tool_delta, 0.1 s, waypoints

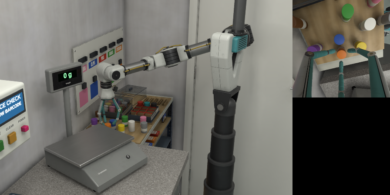R -206 803 1777, 0 100 0, 47 0 -88, 48, tips 0 -30 200, 27 16 199, -27 15 200. Base. Camera 878, 0 35 94, 100 0 0

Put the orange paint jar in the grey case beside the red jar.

R499502513501499500488t500508500i495497500m506497500 B500499500
